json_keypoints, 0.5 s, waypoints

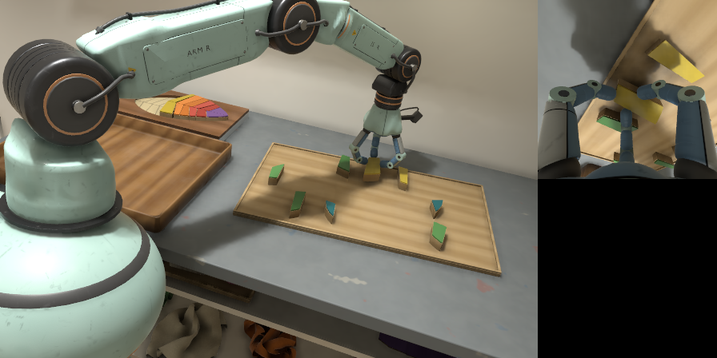R 569 -370 31, 0 0 -100, -98 -19 0, 33, tips 0 -25 132, 22 11 133, -22 11 133. Base. Camera -535 -459 600, 82 25 -51, 35 -93 10
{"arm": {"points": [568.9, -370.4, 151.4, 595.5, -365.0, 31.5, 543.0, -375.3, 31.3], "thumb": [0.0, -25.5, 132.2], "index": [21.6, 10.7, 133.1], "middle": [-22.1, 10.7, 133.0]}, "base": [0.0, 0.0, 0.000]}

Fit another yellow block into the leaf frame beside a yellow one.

{"arm": {"points": [573.9, -329.5, 203.1, 590.9, -322.3, 83.0, 555.0, -336.6, 83.2], "thumb": [0.0, -23.3, 131.0], "index": [13.6, 8.7, 130.0], "middle": [-12.9, 9.7, 129.9]}, "base": [0.0, 0.1, 0.000]}
